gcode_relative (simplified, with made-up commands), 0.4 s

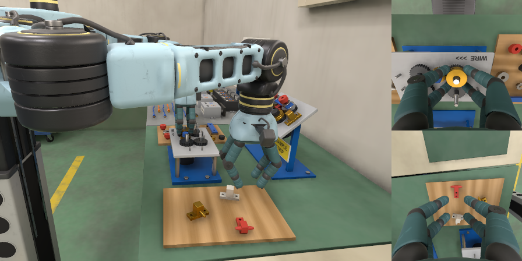R 487 -328 135, 0 0 -100, -100 9 0, 26, tips 19 -21 131, 19 21 131, -19 21 131, -19 -21 131. L 406 32 109, 0 0 -100, 1 100 0, 23, tips 19 19 130, 19 -20 131, -19 -18 130, -19 18 131. Base. Camera 308 -759 392, 16 93 -34, 99 -16 3

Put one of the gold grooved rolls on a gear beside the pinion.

T1 G91 G1 X0.0 Y0.0 Z0.0 A0.0 B0.0 C0.0 S25.4
T2 G91 G1 X0.0 Y0.0 Z0.0 A0.0 B0.0 C0.0 S30.0
T2 M100 (thumb) 0.1 2.3 0.1
T2 M100 (index) 0.0 -1.5 0.1
T2 M100 (middle) 0.0 -3.1 0.2
T2 M100 (ring) 0.0 4.1 0.2
